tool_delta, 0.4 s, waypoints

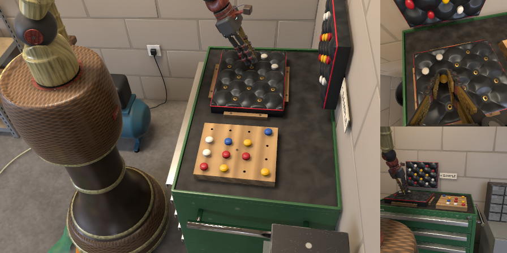R 121 840 1070, 45 87 -18, -36 0 -93, 22. Camera 899, -8 74 67, 99 11 0

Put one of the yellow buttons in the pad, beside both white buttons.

R496500507500500500478
